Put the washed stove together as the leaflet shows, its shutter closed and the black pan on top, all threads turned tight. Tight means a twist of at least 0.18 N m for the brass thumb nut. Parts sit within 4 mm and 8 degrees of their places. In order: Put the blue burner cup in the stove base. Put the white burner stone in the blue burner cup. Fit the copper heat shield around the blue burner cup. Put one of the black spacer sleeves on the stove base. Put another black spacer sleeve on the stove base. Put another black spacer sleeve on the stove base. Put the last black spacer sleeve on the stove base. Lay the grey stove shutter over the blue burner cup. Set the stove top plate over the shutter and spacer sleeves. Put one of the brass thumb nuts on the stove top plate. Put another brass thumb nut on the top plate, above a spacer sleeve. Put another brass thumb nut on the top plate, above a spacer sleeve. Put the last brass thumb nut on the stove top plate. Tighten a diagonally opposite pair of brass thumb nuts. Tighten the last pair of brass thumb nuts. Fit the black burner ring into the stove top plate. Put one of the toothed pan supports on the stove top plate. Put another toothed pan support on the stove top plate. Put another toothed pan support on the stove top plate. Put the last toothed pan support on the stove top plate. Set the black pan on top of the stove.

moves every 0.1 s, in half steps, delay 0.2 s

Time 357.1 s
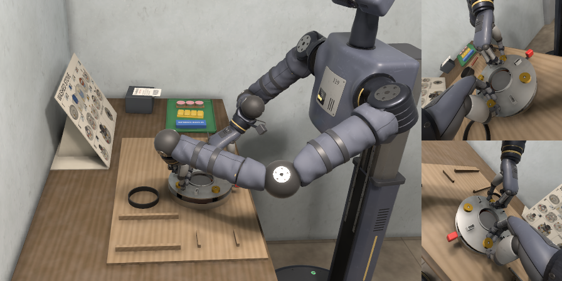C529 R517701574500600500407500463018t509530624i524564625m507563624r490542556l478542551e545680659 L489701548500600500477500403014t519466623i523441623m506433625r490457556l478458551e552659496

R502498496500468500500t504493501i499508500r500498506l501498505 L489498509500464500500t497510501i501490502m500494500r500502506l501502505
R500500500500440500500t504497500i500504500l501499504 L497500506500430500500t497505500i501494501m500498500r500501504l501501503
R500498502500428500500i500501500 L504500502500416500500l501501505
R500498500500432500500t502507500i500496500m500496500r500500505l500499504e480448552 L504498502500420500500t499494500i500505500m500504500r500501505l500501505
R500498500498458500500t501505500i500489500m500490500 L502498502500450500500t499495500m500505500r500501505
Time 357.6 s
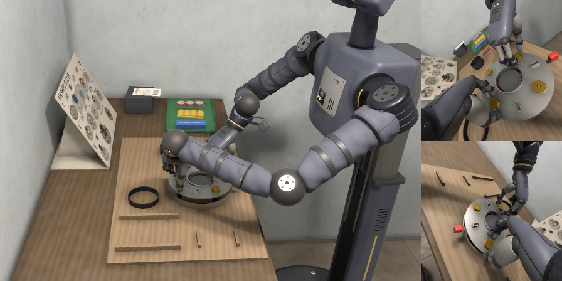C529 R518701573500600500423500436035t514522624i524572625m507572625r490540562l479540556e544677664 L487701549500600500513500401035t516478624i524429626m506427625r490459561l479460555e555662493

R498500502498486500500t500505500m500495500 Lt499496500i500506500m500505500
Rt500504500i500495500m500495500 Lt500497500m500505500
R500500500500500500500m500499500 L500502500i500502499m500501499
Rt500499500 Lt501490497i499504498m500503498r500499498l501500498
Rt501508498i499494499m499495498r500500499l501501499 Lt501489497i499505499r500500497
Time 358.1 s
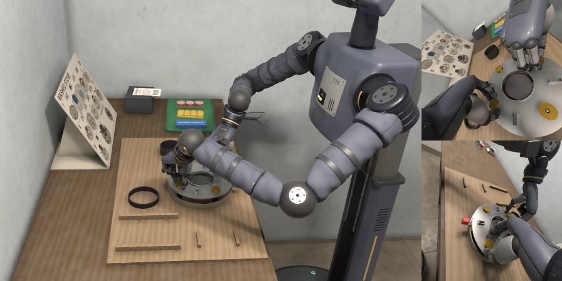C529 R518701573500600500442500419021t515528624i524563626m507565626r490540566l478539559e541669671 L487701550500600500542500409023t515473624i524436626m506434625r490460566l478461560e561667488

Rt502517494i498490497m499491496r500500497l501501498 Lt501487496i499505499m500504499r500500497l501500497
Rt502522492i498489496m499489495l501501497 Lt501486495i499506498m499506498r500500497
R500500502t502520493r500500497 Lt501486496i499505498r500500497l501500497
Rt502520494i499489497r500500497l500500498 Li499506498m500507498r500500497
Rm500489496r500500497l500500498 L500500500i499505499r500500497l500500498
R500502500500508500500m500490496r500500497l500500498 Lr500499497l500500498
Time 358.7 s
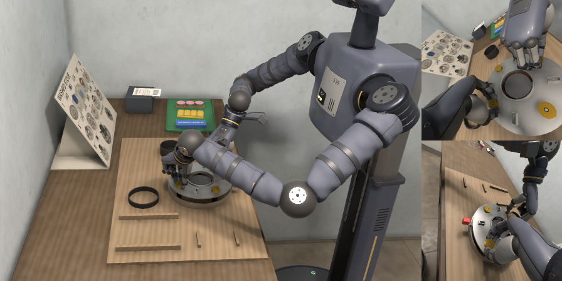C529 R518701573500600500442500419017t515531624i523561625m506563625r490540563l479540556e541669671 L487701550500600500541500409018t515469623i523439624m506434624r490460561l479461556e561667488

R500502500500548500500t501518494i498491497r500500497l500501498 L500502500t502488497i500504499m500506498l500499498
R500502500502590500500t501516495i498492497m500492497l500501498 Lt502486496i499505498m499507498
R500502498502610500500t503514496i498494498m500493498r499501498l500501498 Lt503480493i499508497m499510496r499499499l500499499
R500502500500608500500t506512497l500501498 L500502500500508500500t503479493l500499499
R500500502500570500500t509511497i498496498r500501498 L500502498500546500500t503479493i499509497m500511496r500499499
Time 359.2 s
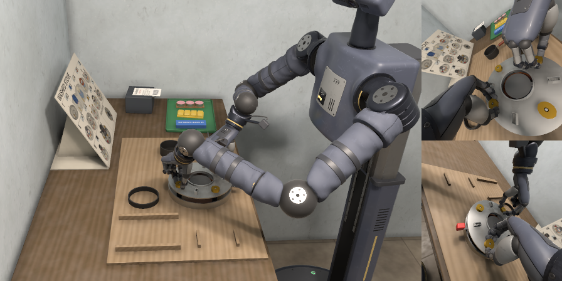C529 R518701573500600500418500443016t511531624i525560625m506563625r491540559l479541553e543676664 L487701550500600500541500409017t515469624i523439624m506435624r490459558l479460552e561667488

R500502502502526500500t508509498i498497499m500494498r500501499 L498502498500586500500r500499499l500499499
R498502504502476500500t500503499i500499500m500497499e489484527 L496502500500606500500t500481493i498510497m500512496r500499499
R499502506500438500500t494498500i501502501m500499500r500499501l500500501 L498500502500608500500
R500502504500450500500t494498500i501503500m500501500r500499501 L498498502500574500500t494483494i498512496m500509497
R500500502500480500500 Lt495488496i499508498m500508497
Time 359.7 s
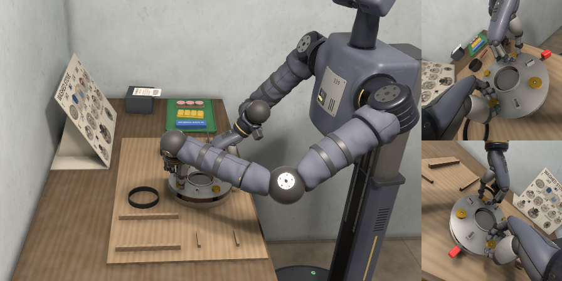C529 R518701572500600500401500485015t515531624i524558625m506565626r490542557l478542551e546684651 L487701549500600500488500401014t521466623i524439625m506436624r490458556l478458551e552659496

L498500496500478500500t498496499i500499500m500503499
L500500496500440500500t503501500i501495501m500501499
Rt499501500 L500498496500450500500m500502499
L498500498500478500500
Ri499498500m500498499
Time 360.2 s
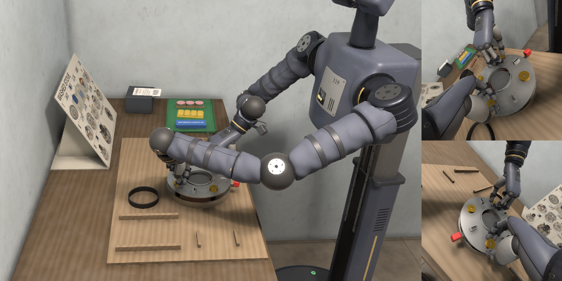C529 R518701573499600500407499464020t509529624i525562625m506567626r490541558l478542552e545680658 L487701550500600500477500403011t520464623i523443624m506433625r490458556l478458551e550657498

hold
Rt500497500i499501500m500501499 Lt500505500i500496500m499500499
R502498500t503492500i500510500m500507499r500500503l501498502 L500498496t497511501i500489501m500494499r500500503l500501503
R500496500t505492500i500512500m500507499l500499502 L498496498t495511501m500493499r500501504
R496496502t505495501i499510500l501497503 L493496505t495508501i500493501m501494500r500503504l501502506
